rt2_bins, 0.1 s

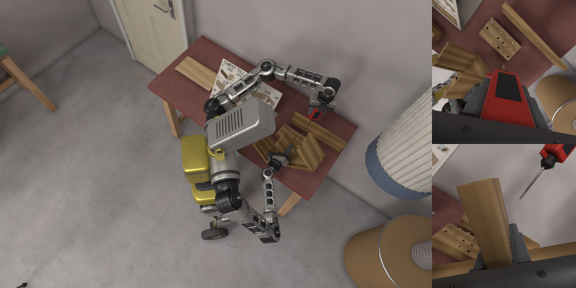R 426 90 198, 71 71 0, 48 -49 73, 18. L 535 168 387, -2 2 -100, 96 -29 -2, 42. Base. Camera -17 -509 1580, 4 43 -90, 99 -12 -2

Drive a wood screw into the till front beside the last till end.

0 128 128 117 147 146 129 255 128 128 128 128 128 128 181 128 128 128
